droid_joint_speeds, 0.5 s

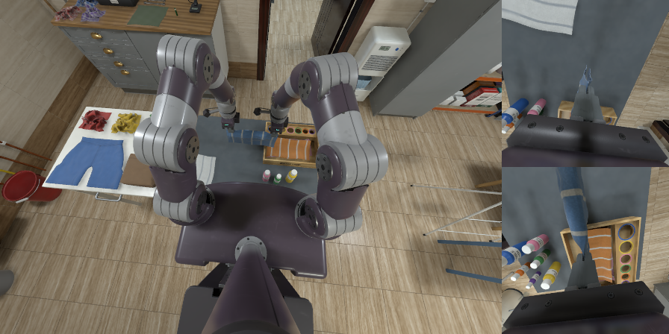R joints -18 30 33 88 0 30 108, 443 -63 1025, 0 0 -100, 100 1 0, 2. L joints -7 30 29 94 -1 26 -82, 447 143 1026, 0 1 -100, 100 0 0, 2. Torso joints 863. Base. Camera -1 6 1713, 36 3 -93, 9 -100 0

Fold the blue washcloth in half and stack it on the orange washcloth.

[0.44, -0.26, 0.15, 0.33, -0.01, -0.22, -0.43, 0.99, -0.50, -0.02, 0.01, 0.02, 0.00, -0.01, 0.50, 0.99, 0.000, 0.000, 0.000, 0.000]
